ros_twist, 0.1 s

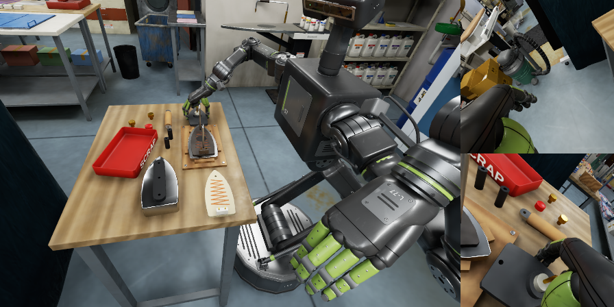R 394 -282 869, 2 6 -100, 100 -2 2, 73, tips 14 3 125, 23 91 126, 5 90 125, -10 42 56, -22 41 51. L 270 479 1099, 1 0 -100, -97 -26 -1, 96, tips 15 12 123, 21 -106 124, 4 -106 125, -13 -107 122, -28 -104 102. Base. Camera 462 596 1406, -20 -73 -65, -98 20 6

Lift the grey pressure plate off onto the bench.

right_twist: {linear: {x: 0.000, y: 0.000, z: 0.000}, angular: {x: 0.00, y: 0.00, z: 0.00}}
right_gripper: {position: 0.070}
right_thumb: {thumb_x: -0.015, thumb_y: -0.200, thumb_z: 0.024}
right_index: {index_x: 0.005, index_y: 0.107, index_z: 0.005}
right_middle: {middle_x: 0.000, middle_y: 0.096, middle_z: 0.015}
right_ring: {ring_x: 0.000, ring_y: 0.000, ring_z: 0.000}
right_little: {little_x: 0.000, little_y: 0.000, little_z: 0.000}
left_twist: {linear: {x: 0.000, y: 0.000, z: 0.000}, angular: {x: 0.00, y: 0.00, z: 0.00}}
left_gripper: {position: 0.096}
left_thumb: {thumb_x: 0.000, thumb_y: 0.000, thumb_z: 0.000}
left_index: {index_x: 0.000, index_y: 0.000, index_z: 0.000}
left_middle: {middle_x: 0.000, middle_y: 0.000, middle_z: 0.000}
left_ring: {ring_x: 0.000, ring_y: 0.000, ring_z: 0.000}
left_little: {little_x: 0.000, little_y: 0.000, little_z: 0.000}
cmd_vel: {linear: {x: 0.000, y: 0.000}, angular: {z: 0.00}}
